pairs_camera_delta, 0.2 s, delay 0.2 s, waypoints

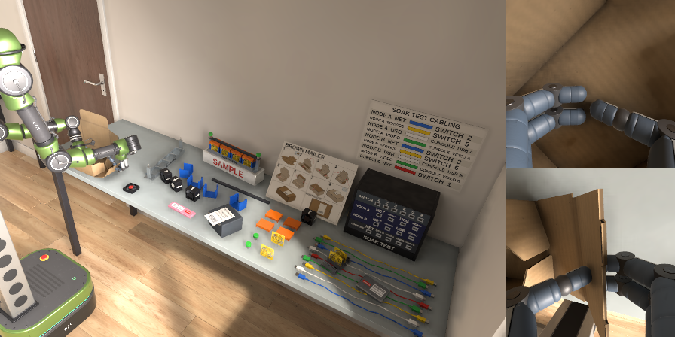R -721 -3 1944, -33 69 65, 83 54 -15, 0, tips 0 -7 128, 12 10 130, -12 9 130. L -924 -35 2060, 11 72 69, 27 64 -72, 3, tips 0 8 124, 12 -13 130, -12 -11 126. Base. Camera 1143, 7 -84 -54

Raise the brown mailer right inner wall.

R: position x=-46 y=-59 z=-5 rotation rx=+6.2 ry=+9.4 rz=-11.2 thumb thumb_x=+0 thumb_y=+6 thumb_z=-4 index index_x=+0 index_y=-3 index_z=-2 middle middle_x=+0 middle_y=-5 middle_z=-3 | L: position x=-4 y=+9 z=+4 rotation rx=-0.2 ry=-0.4 rz=-0.4 grip=+7 thumb thumb_x=+0 thumb_y=+5 thumb_z=+5 index index_x=+0 index_y=-1 index_z=+0 middle middle_x=+0 middle_y=-1 middle_z=+4 | base forward=+0 left=-1 turn_left=+0.0
